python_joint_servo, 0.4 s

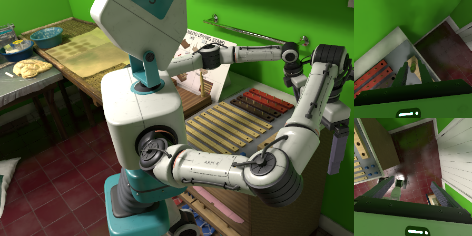R joints 121 54 -95 94 111 -109 43, 439 -301 318, 0 0 -100, 0 -100 0, 128. L joints 87 15 -83 45 78 -78 24, 691 162 117, 26 -3 -97, -11 -99 0, 34. Torso joints 325. Base. Camera 1 -882 923, 13 82 -56, 96 -24 -13
right.servo_j([2.119, 0.938, -1.652, 1.643, 1.932, -1.904, 0.754])
right.gripper.move(0.128)
left.servo_j([1.522, 0.258, -1.455, 0.782, 1.361, -1.368, 0.420])
left.gripper.move(0.034)
torso.move(0.325)
base.move(0.000, 0.000, 0.000)

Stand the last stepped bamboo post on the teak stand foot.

left.servo_j([1.522, 0.258, -1.457, 0.789, 1.355, -1.371, 0.427])
left.gripper.move(0.000)
